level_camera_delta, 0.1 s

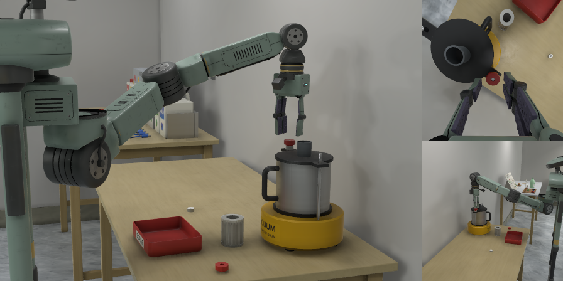R 214 271 1623, 0 100 0, -80 0 60, 44. Base. Camera 557, 0 19 98, 100 0 0

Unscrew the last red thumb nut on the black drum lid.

R500518501500500500500 B500500500
